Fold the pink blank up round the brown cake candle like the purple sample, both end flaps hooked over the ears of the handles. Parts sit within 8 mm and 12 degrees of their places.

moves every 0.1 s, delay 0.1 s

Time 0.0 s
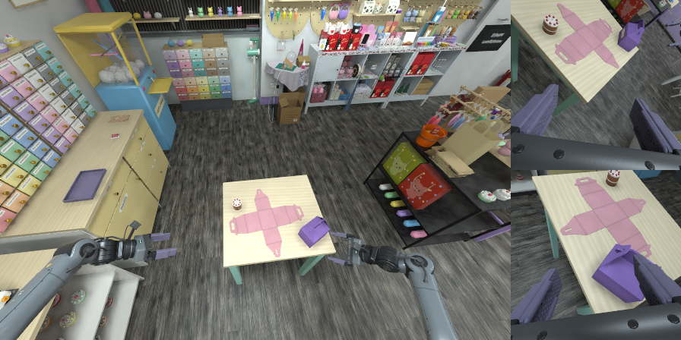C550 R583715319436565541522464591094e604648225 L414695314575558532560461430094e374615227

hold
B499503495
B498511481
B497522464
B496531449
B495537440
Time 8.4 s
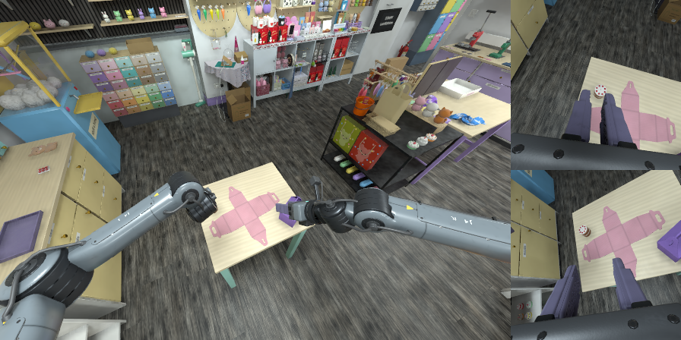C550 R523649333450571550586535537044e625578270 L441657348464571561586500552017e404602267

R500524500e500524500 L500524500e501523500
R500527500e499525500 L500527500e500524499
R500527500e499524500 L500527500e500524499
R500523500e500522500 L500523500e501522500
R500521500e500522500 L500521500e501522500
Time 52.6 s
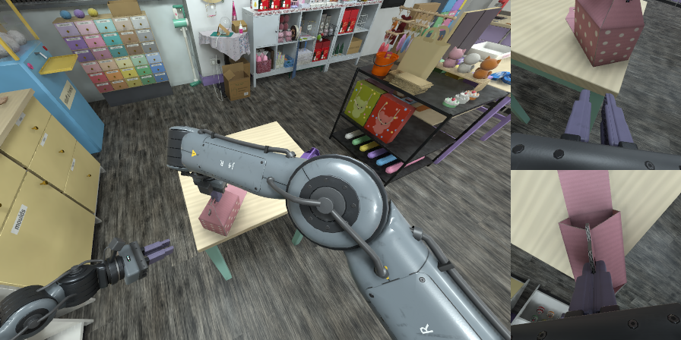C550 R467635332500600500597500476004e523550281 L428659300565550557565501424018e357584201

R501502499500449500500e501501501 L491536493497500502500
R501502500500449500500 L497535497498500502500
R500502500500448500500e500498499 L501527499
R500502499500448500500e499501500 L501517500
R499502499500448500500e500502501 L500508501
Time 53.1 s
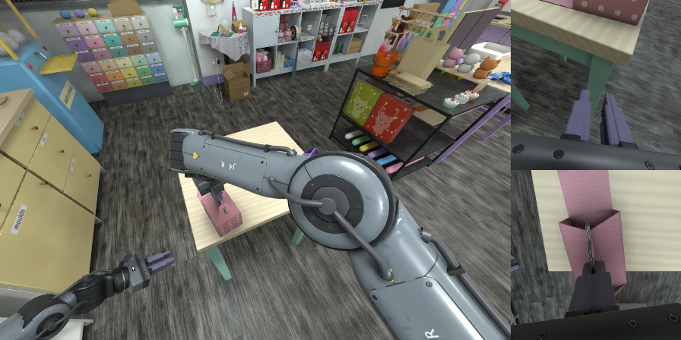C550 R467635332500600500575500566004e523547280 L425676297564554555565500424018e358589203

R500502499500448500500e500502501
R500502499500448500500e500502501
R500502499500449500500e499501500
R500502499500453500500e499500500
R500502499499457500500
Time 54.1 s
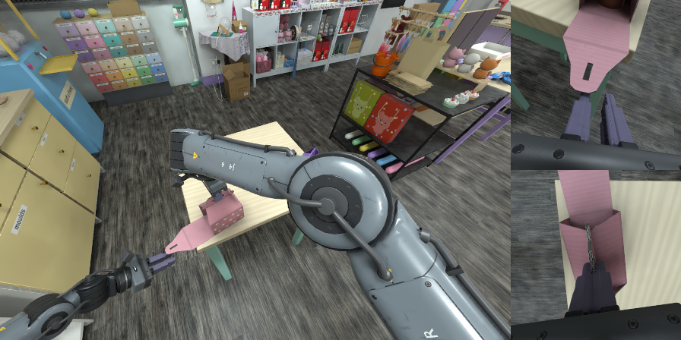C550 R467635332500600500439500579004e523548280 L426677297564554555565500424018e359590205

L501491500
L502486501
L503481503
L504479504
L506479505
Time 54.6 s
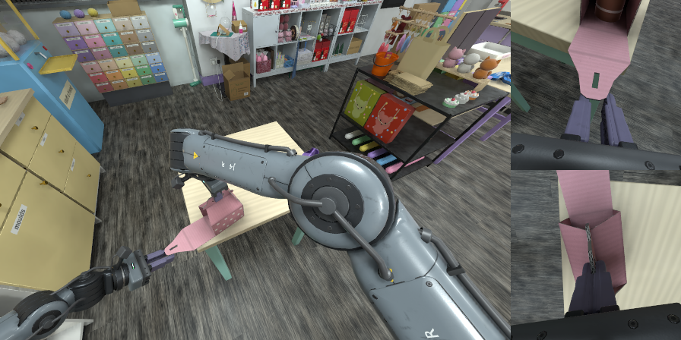C550 R467635332500600500437500577004e523547280 L427670298564554555565500424018e358588203

L509479507
L512477510
L516475513501500499500
L518474515502500497500
L520473516503500496500
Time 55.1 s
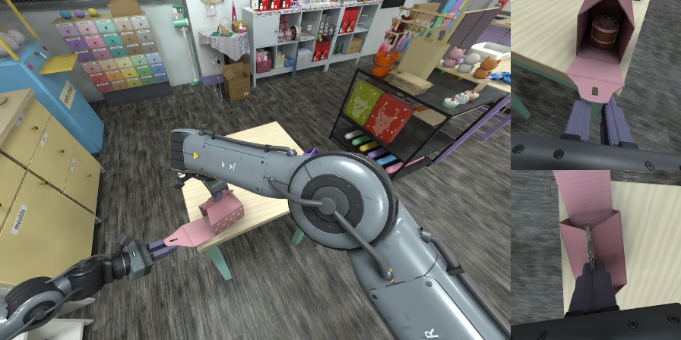C550 R467635332500600500436500577004e523547280 L433657303564553555565500424018e358586203

L520474517504500495500e501498513
L520478517505500495500e502501514
L520483516505500495500
R500502499500499500500 L517490513504500495500
L512493510503500496500
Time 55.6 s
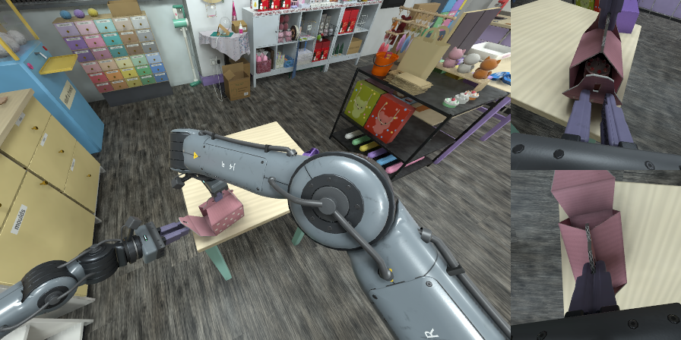C550 R467635332500600500436500577004e523547280 L444645313569542559565500424018e359587210

L506497505
hold
hold
L506498506501501499500
L512496512501502499500
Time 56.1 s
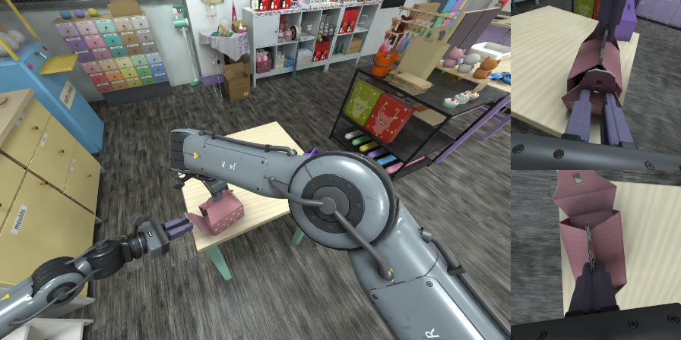C550 R467635332500600500436500577004e523547281 L446644315570539560565500424018e360588213

L515496515501501499500
L515498514
L513500510
L509501507
L507501505
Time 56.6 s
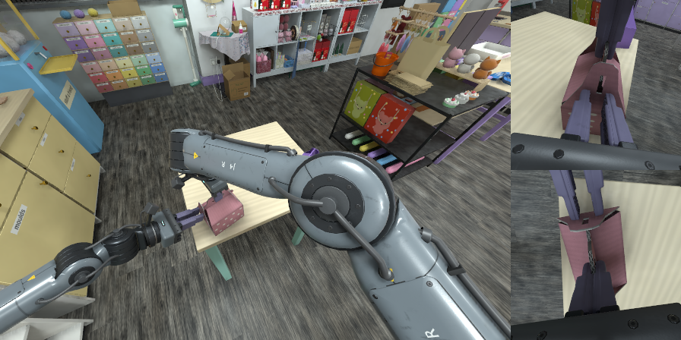C550 R467635332500600500436500577004e523547280 L454643322571538559564500423018e362592221

L507500505
L506500504
L503500503
L502500502
hold
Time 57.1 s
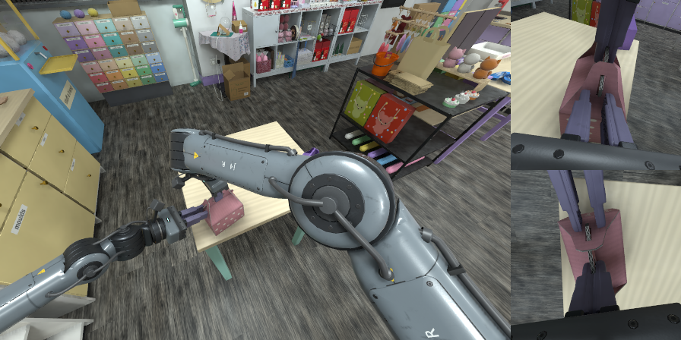C550 R467635332500600500436500577004e523547281 L456643324571538559564500423018e364593225

hold
R499502498500499500524 L498501497
L493501492499500501500
L484501485498500502500
L477500480498500503500
L473497477496500505500
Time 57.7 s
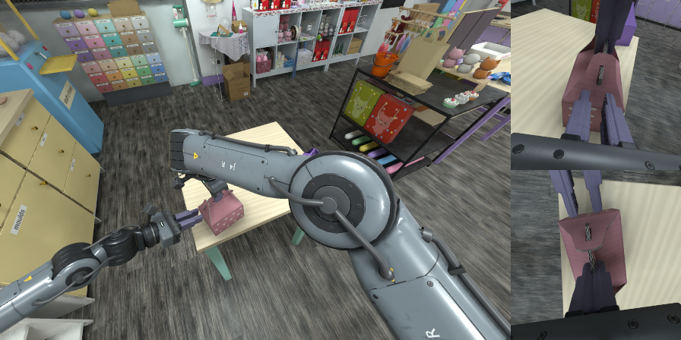C550 R467635332500600500436500577007e523547280 L452643320570540559564500423018e362591221

R500500500 L472493476494500507500
L472490477493500508500
R500498501 L472490478493501509500
R500494500 L473491478493501509500
R501487499 L475491480493500508500
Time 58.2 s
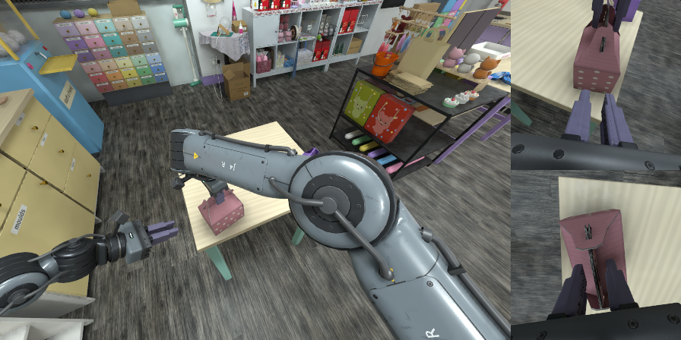C550 R467635332500600500436500576028e523547281 L436638307564556553564501423018e358582206

R502480497502500502500 L482493485495500506500
R505478495506500504500 L489496491497500503500
R510481491510500507500 L496499496498500501500
R511486487512500509500 L500500499499500501500
R511488485513500511500 L501500500
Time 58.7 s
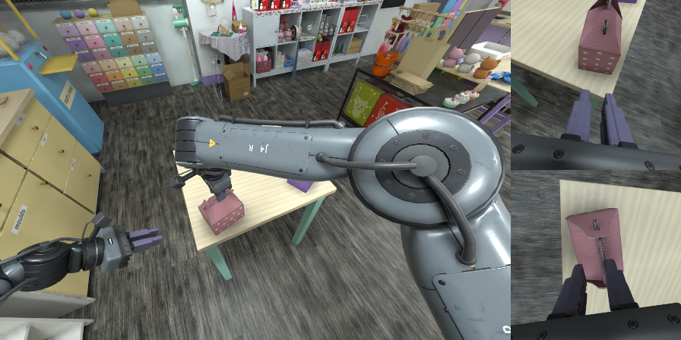C550 R470625329492599511436486576028e535537282 L429636301559564549564500423018e357578199

R511489484514500512500
R512489484514500512500
R512489484514500511500
R511489484514500510500
R511490485513500510500
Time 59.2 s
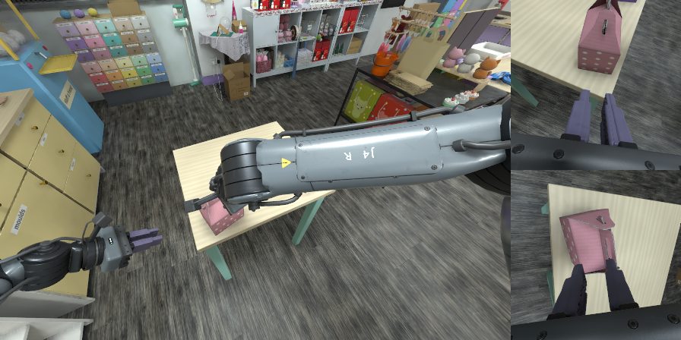C550 R476618320471588538443452567028e563529283 L429636301559565549564500423018e357578199

R508492489509500508500
R505495493505500504500
R502498497503500502500
hold
hold
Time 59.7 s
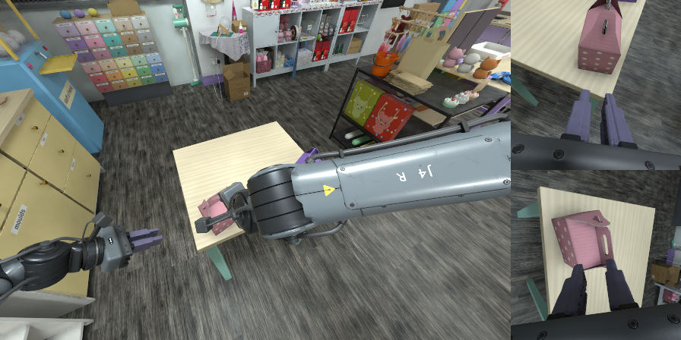C550 R480615316462579549449438560028e573527281 L429636301559565549564500423018e357578199

hold
hold
hold
hold
hold
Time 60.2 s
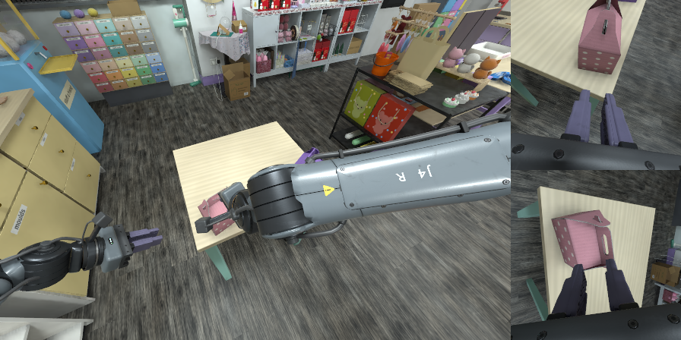C550 R480615316462579549449438560028e573527281 L429636301559565549564500423018e357578199

hold
hold
hold
hold
hold
